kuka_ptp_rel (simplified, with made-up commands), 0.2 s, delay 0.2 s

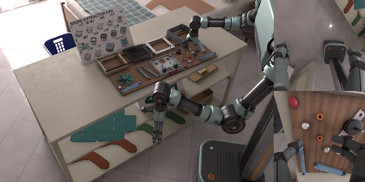R joints -4 38 89 37 -85 41, 401 -459 63, 1 -1 -100, 74 -67 2, 63, tips 0 -48 145, 12 33 134, -12 33 134. L joints 21 14 93 14 -115 91, 512 317 193, 0 0 -100, 0 -100 0, 126, tips 0 75 145, 12 -74 147, -12 -74 147. Torso joints 853. Base. Camera 442 1077 1214, 15 -68 -71, -98 -20 -2

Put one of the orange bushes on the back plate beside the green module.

R: PTP_REL {A1 0.29, A2 -0.83, A3 -1.69, A4 -0.70, A5 1.11, A6 -0.96}
R: GRIP(37.5)
R: SET_thumb({thumb_x 0.0, thumb_y 7.8, thumb_z -6.7})
R: SET_index({index_x 0.0, index_y -0.6, index_z -0.4})
R: SET_middle({middle_x 0.0, middle_y -0.6, middle_z -0.4})
